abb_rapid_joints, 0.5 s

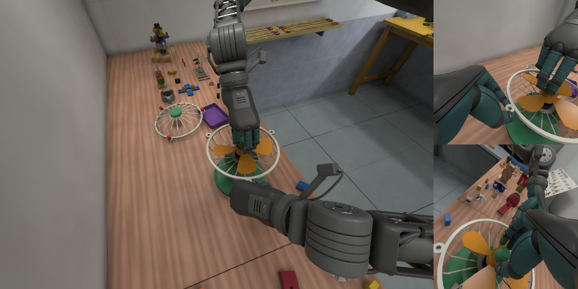R joints 46 37 -74 110 65 -55 -19, 393 0 177, -1 0 -100, 11 99 0, 32, tips 15 23 124, 24 71 126, 6 70 125, -10 40 66. L joints 1 32 -21 104 71 -56 -1, 427 104 146, -31 -57 -76, -88 48 0, 3, tips 15 -34 125, 16 -60 126, 7 -45 63, -10 -43 56. Torso joints 485. Base. Camera 568 296 560, -21 -61 -76, -94 34 -1
T_ROB_R: MoveAbsJ [45.8,37.2,-74.2,110.3,65.4,-54.6,-19.5], vmax, fine, tool0;
T_ROB_R: g_MoveTo 32.3;
T_ROB_R: Set_thumb [14.8,23.2,124.1];
T_ROB_R: Set_index [24.3,70.8,125.6];
T_ROB_R: Set_middle [6.3,70.1,125.5];
T_ROB_R: Set_ring [-10.0,40.0,65.7];
T_ROB_L: MoveAbsJ [1.2,32.1,-21.3,104.0,71.3,-56.5,-1.4], vmax, fine, tool0;
T_ROB_L: g_MoveTo 3.3;
T_ROB_L: Set_thumb [15.4,-34.3,124.5];
T_ROB_L: Set_index [15.7,-59.7,125.7];
T_ROB_L: Set_middle [6.9,-45.4,62.5];
T_ROB_L: Set_ring [-10.1,-43.1,56.1];
Set_torso [485.4];
Set_base [0.0,0.0,0.0];

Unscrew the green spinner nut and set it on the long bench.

T_ROB_R: MoveAbsJ [25.2,28.8,-64.3,120.9,9.0,-78.0,48.3], vmax, fine, tool0;
T_ROB_R: g_MoveTo 32.2;
T_ROB_R: Set_thumb [14.8,22.6,124.3];
T_ROB_R: Set_index [24.2,70.7,125.6];
T_ROB_R: Set_middle [6.3,70.3,125.7];
T_ROB_R: Set_ring [-10.0,40.2,65.1];
T_ROB_L: MoveAbsJ [1.2,32.2,-21.2,104.0,71.3,-56.5,-1.3], vmax, fine, tool0;
T_ROB_L: g_MoveTo 0.0;
T_ROB_L: Set_thumb [18.4,-52.1,118.6];
T_ROB_L: Set_index [18.4,-42.0,118.8];
T_ROB_L: Set_middle [6.9,-45.4,62.4];
T_ROB_L: Set_ring [-10.1,-43.2,56.1];
Set_base [-0.2,0.0,0.0];
